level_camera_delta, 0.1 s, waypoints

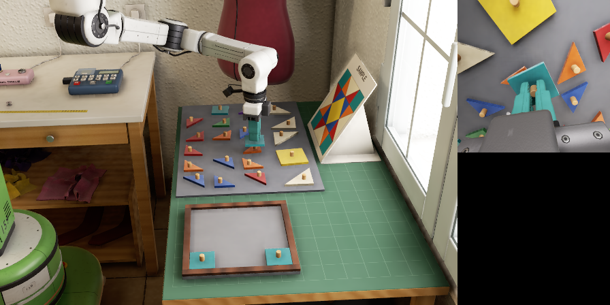R 57 842 1530, 0 100 0, -28 0 -96, 10. Base. Camera 1652, -1 51 86, 100 3 0

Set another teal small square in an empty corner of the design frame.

R498500473499503500490 B500500500
